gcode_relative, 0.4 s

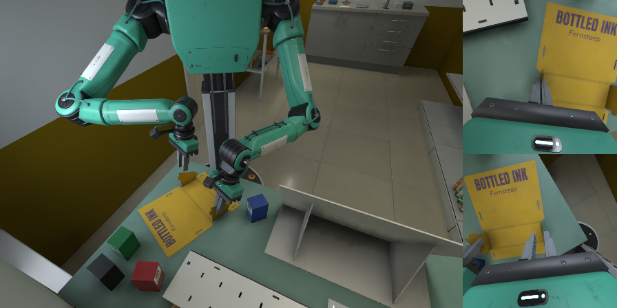R 458 -145 108, 13 -16 -98, -81 -59 -1, 17. L 610 -29 47, 23 -30 -93, -81 -59 -1, 1. Base. Camera 1039 -8 672, -74 5 -67, 7 100 -1

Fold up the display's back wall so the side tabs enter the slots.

T1 G91 G1 X80.4 Y-33.8 Z-6.9 A4.4 B3.5 C0.2 S6.4
T2 G91 G1 X0.0 Y0.0 Z0.0 A0.0 B0.0 C0.0 S0.5
